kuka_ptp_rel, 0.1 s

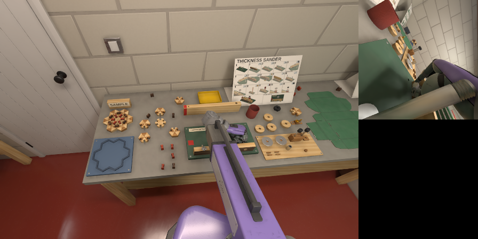R joints -23 71 105 -62 -101 90, 564 23 47, -25 -55 -80, 37 -82 44, 0, tips 15 36 121, 16 63 122, 7 32 72, -8 28 66, -17 31 58. Torso joints 697. Base. Camera 26 196 829, 57 20 -80, 33 -94 0

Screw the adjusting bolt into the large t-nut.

GRIP(0.3)
SET_thumb({thumb_x -1.9, thumb_y -6.2, thumb_z 2.1})
SET_index({index_x -1.1, index_y 7.4, index_z 1.9})
SET_middle({middle_x 0.0, middle_y 0.1, middle_z 1.8})
SET_ring({ring_x 0.0, ring_y -0.1, ring_z 1.3})
SET_little({little_x -0.3, little_y -0.2, little_z 1.0})
